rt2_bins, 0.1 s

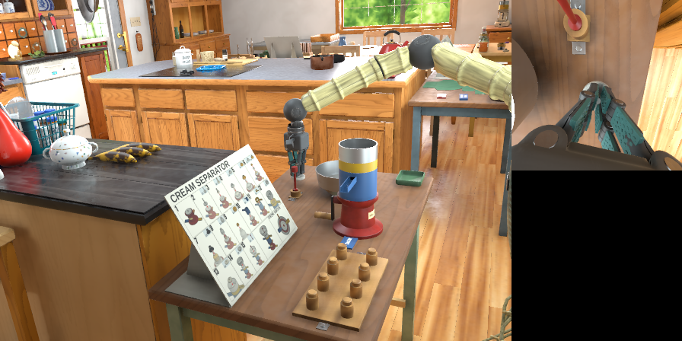R 904 -322 57, 0 1 -100, 98 -22 0, 7. Base. Camera 206 1205 668, 47 -82 -34, -88 -48 -7

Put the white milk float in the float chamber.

0 120 136 142 128 128 128 255 128 128 128
